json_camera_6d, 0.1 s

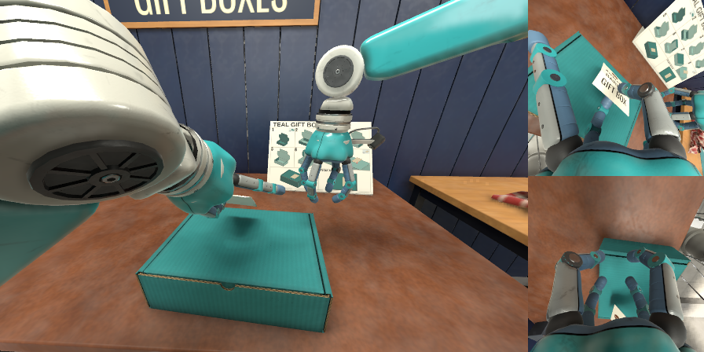R 122 33 368, 0 92 39, -71 28 -65, 45, tips 0 -29 123, 29 0 123, 0 30 123, -29 0 123. L -68 21 289, 6 24 97, 5 -97 24, 13, tips 0 12 123, 95 0 110, 0 -14 124, -94 0 111. Base. Head 0 22. Camera 331, 0 -93 -37
{"right": {"position": [0.122, 0.033, 0.368], "rotation": [0.709, 0.278, -0.648, -0.705, 0.276, -0.653], "gripper": 0.045, "thumb": [0.000, -0.029, 0.123], "index": [0.029, 0.000, 0.123], "middle": [0.000, 0.030, 0.123], "ring": [-0.029, 0.000, 0.123]}, "left": {"position": [-0.068, 0.021, 0.289], "rotation": [-0.997, -0.029, 0.074, 0.046, -0.969, 0.241], "gripper": 0.013, "thumb": [0.000, 0.012, 0.123], "index": [0.095, 0.000, 0.110], "middle": [0.000, -0.014, 0.124], "ring": [-0.094, 0.000, 0.111]}, "base": [0.000, 0.000, 0.000], "head": [0.001, 0.383]}

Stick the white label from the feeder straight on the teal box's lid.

{"right": {"position": [0.127, 0.033, 0.366], "rotation": [0.677, 0.289, -0.677, -0.736, 0.263, -0.624], "gripper": 0.045, "thumb": [0.000, -0.029, 0.123], "index": [0.029, 0.000, 0.123], "middle": [0.000, 0.030, 0.123], "ring": [-0.030, 0.000, 0.123]}, "left": {"position": [-0.055, 0.025, 0.288], "rotation": [-0.998, -0.015, 0.061, 0.029, -0.972, 0.234], "gripper": 0.013, "thumb": [0.000, 0.012, 0.123], "index": [0.097, 0.000, 0.108], "middle": [0.000, -0.014, 0.123], "ring": [-0.097, 0.000, 0.108]}, "base": [0.000, 0.000, 0.000], "head": [0.001, 0.383]}
